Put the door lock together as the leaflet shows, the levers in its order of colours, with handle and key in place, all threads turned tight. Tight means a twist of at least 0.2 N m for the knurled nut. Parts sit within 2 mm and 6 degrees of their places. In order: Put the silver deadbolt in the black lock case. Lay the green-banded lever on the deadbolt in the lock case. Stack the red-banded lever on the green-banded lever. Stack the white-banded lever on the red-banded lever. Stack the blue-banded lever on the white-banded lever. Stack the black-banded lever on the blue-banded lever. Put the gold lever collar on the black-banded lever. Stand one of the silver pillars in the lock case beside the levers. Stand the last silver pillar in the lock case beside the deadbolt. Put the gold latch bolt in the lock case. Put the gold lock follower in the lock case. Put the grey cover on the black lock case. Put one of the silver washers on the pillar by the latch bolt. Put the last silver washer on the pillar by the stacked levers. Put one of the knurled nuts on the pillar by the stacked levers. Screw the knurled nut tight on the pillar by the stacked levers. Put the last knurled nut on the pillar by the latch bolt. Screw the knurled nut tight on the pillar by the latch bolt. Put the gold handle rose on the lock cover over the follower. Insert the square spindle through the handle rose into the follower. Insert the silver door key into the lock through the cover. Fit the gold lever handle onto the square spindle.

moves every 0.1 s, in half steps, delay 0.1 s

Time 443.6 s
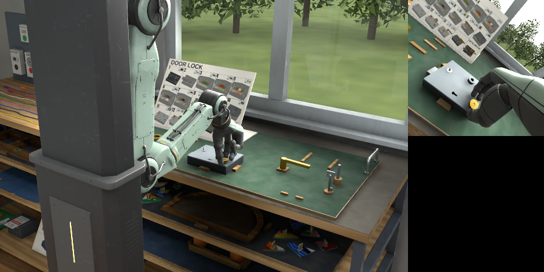C522 R520668623500600501547499588031t520531648i530581650m508581650r486549578e457637531

R500500500500436500500
R500500500498432501500
R502500499498426501500
R502500499498420501500
R500502500498412501500
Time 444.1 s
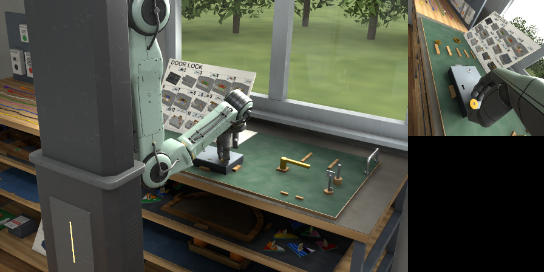C522 R520668623501600501485499599031t519531648i530581650m508581650r487549579e467637541

R500500500498408501500
R500498500499438503500
hold
R500500500498496501500
hold
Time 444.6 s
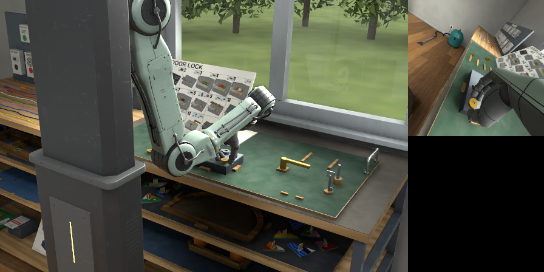C522 R520668623500600501431499572031t519531648i530581650m508581650r487549579e481635552

hold
Ri500498500m500499500
R498500501t500503501i500495500m500495500
Ri500494500
Rt500504500i500494500m500495500
